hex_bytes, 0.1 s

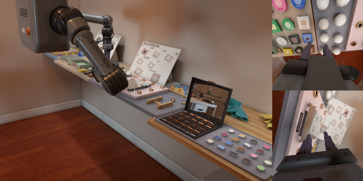R -72 419 1459, 45 45 77, -9 -84 54, 42. L -206 402 1829, 0 100 0, 36 0 -93, 42. Base. Camera 543, 2 33 94, 100 -5 0

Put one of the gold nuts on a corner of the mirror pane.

7767D182A87289076E8D78008008008008008008C5800800800
